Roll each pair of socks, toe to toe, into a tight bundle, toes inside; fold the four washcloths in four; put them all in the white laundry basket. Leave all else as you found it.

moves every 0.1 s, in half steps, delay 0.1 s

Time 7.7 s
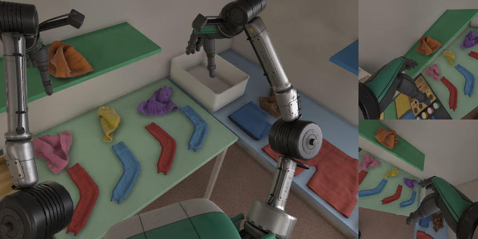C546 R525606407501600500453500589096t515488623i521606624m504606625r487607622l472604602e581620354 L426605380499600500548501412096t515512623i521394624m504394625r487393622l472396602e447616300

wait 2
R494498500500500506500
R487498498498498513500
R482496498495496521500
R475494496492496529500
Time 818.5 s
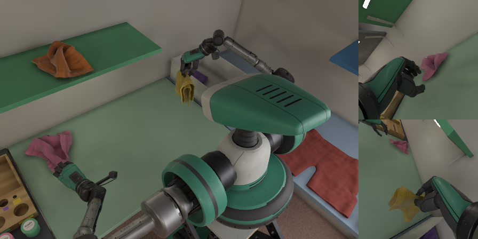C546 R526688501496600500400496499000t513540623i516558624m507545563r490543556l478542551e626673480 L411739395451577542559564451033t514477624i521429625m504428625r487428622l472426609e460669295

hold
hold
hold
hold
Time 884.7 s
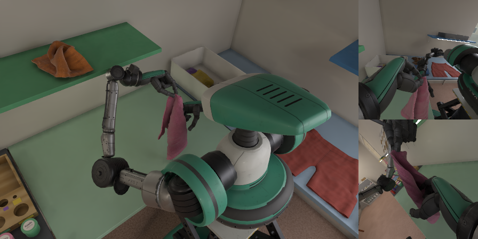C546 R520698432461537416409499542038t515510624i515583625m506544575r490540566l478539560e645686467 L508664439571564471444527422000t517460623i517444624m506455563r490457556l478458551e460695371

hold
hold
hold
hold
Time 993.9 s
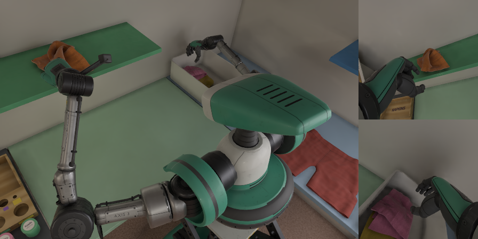C546 R540715581493598517436483575046t515516624i521577625m504577625r487578622l472579609e600680482 L427634412489587548572540444019t515477624i515429625m507456574r490459566l478461559e449665317

R509470492498498504500
R506480495
R504492499499500501500
hold
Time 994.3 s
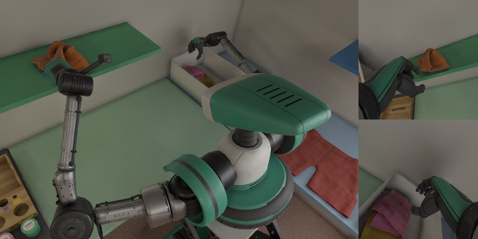C546 R542710579491598516436482575046t515516624i521577625m504577625r487578622l472579609e604679482 L427634412489587548572540444019t515477624i515429625m507456574r490459566l478461559e449665317

R497500500
hold
hold
R494506497500500503500
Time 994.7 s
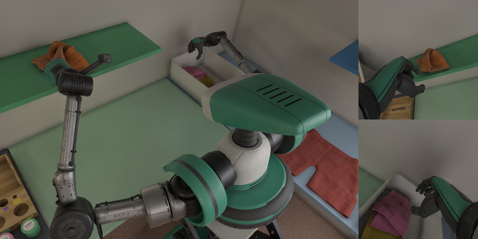C546 R542710579491598516436482575046t515516624i521577625m504577625r487578622l472579609e603679482 L426634412489587548572540444019t515477624i515429625m507456574r490459566l478461559e449665317

R486514494501500507500
R482518492501498507500
R482516492501498507500
R481516491501498507500
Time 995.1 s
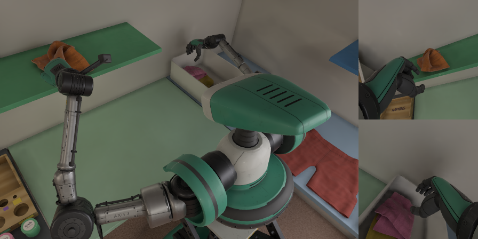C546 R539713578487598516437479575046t515516624i521577625m504577625r487578622l472579609e604681482 L426634412489587548572540444019t515477624i515429625m507456574r490459566l478461559e449665317

R482516489501500507500
R483516491501500507500
R482516492501498507500
R482518492501498507500
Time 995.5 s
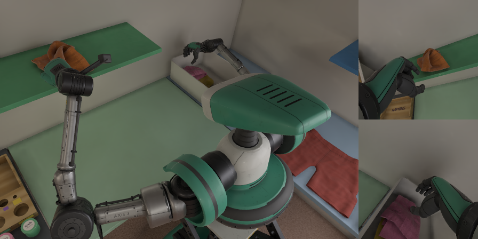C546 R535717576482597517437475574046t515516624i521577625m504577625r487578622l472579609e605684481 L426634412489587548572540444019t515477624i515429625m507456574r490459566l478461559e449665317

R482518492501498507500
R483516491501500507500
R486516491503500506500
R492516491503500506500
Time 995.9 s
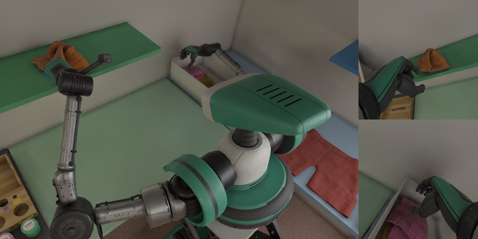C546 R530720575477596518438472573046t515516624i521577625m504577625r487578622l472579609e605687480 L426634412489587548572540444019t515477624i515429625m507456574r490459566l478461559e449665317

R495518491501498504500
R497518491501498504500
R497520491501500504500
R500520492501500504500
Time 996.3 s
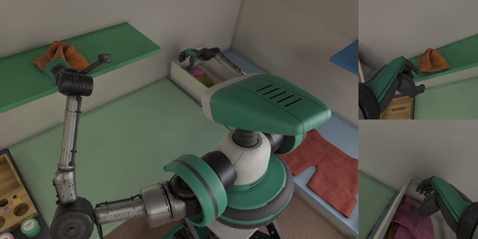C546 R529724573473595519438468572046t515516624i521577625m504577625r487578622l472579609e607690479 L426634412489587548572540444019t515477624i515429625m507456574r490459566l478461559e449665317

R500520492501500504500
R502518490501498504500
R502516490
R505514490500500503500
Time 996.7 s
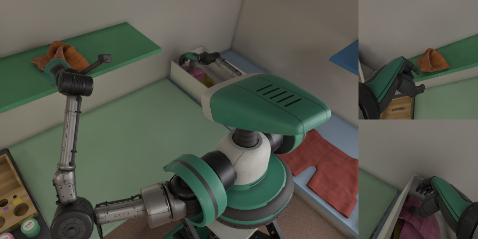C546 R529729571471594519439466571046t515516624i521577625m504577625r487578622l472579610e609693478 L426634412489587548572540444019t515477624i515429625m507456574r490459566l478461559e449665317

R506512492
R510512490
R512508489
R515506486
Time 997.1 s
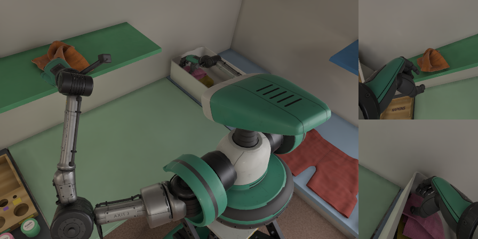C546 R531731569470593520439465572046t515516624i521577625m504577625r487578622l472579609e612695477 L426634412489587548572540444019t515477624i515429625m507456574r490459566l478461559e449665317

R516504485
R517500486
R516496488
R516492491
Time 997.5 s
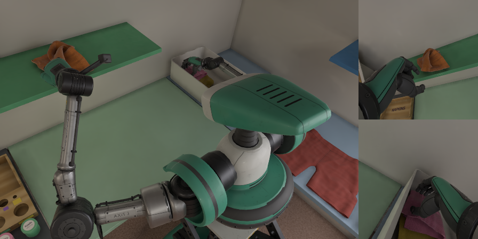C546 R534732566470593520439465572045t515516624i521577625m504577625r487578622l472579610e617696476 L426634412489587548572540444019t515477624i515429625m507456574r490459566l478461559e449665317

R513488493
R512482495
R509480495e515486502
R509478495499498499500
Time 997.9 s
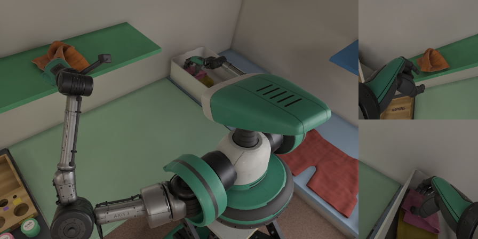C546 R537729565470593520439465572045t515516624i521577625m504577625r487578622l472579609e622695475 L426634412489587548572540444019t515477624i515429625m507456574r490459566l478461559e449665317

R507478496500498497500
R507476496500498497500
R506476495
R506476497500496497500
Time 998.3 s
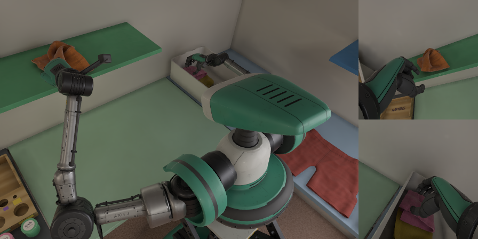C546 R538724564471594519438467571045t515516624i521577625m504577625r487578622l472579609e624692476 L426634412489587548572540444019t515477624i515429625m507456574r490459566l478461559e449665317

R507476496
R507476496499498499500
R506476495499498499500
R504476496500496497500
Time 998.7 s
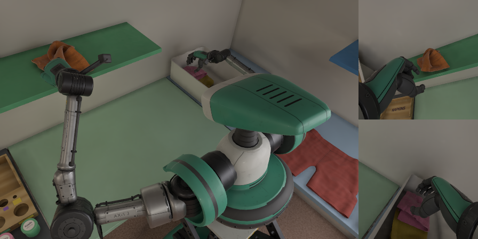C546 R540719563472594518436468570045t515516624i521577625m504577625r487578622l472579610e625690476 L427634412489587548572540444019t515477624i515429625m507456574r490459566l478461559e449665317

R506478497
R507478496500498497500
R506478495499498499500
R503484497500498500500
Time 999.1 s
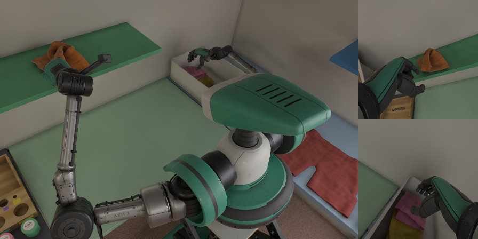C546 R541715562474595518434469568045t515516624i521577625m504577625r487578622l472579609e626688476 L426634412489587548572540444019t515477624i515429625m507456574r490459566l478461559e449665317

hold
hold
hold
R509486472503498503500
R518470443506498503500
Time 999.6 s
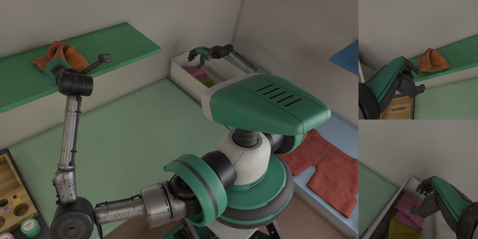C546 R541713562473595518434469568045t515516624i521577625m504577625r487578622l472579609e627688476 L426634412489587548572540444019t515477624i515429625m507456574r490459566l478461559e449665317

R522462427507498504500
R518462426507498504500
R513464425505496506500
R507462425505496506500
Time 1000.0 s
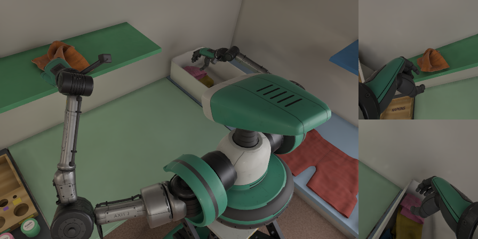C546 R545706549470593522434463565045t515516624i521577625m504577625r487578622l472579609e641682471 L427634412489587548572540444019t515477624i515429625m507456574r490459566l478461559e449665317

R497460423507496507500
R489458420508496506500
R484454419508496506500
R479454419508494506500
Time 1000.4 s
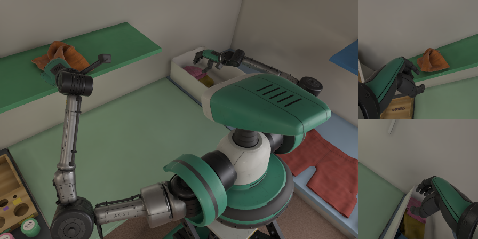C546 R545697533465590527434456561045t515516624i521577625m504577625r487578622l472579609e652671465 L427634412489587548572540444019t515477624i515429625m507456574r490459566l478461559e449665317

R476454419508494506500
R474452420508496506500
R473452421507496507500
R473454421507494507500
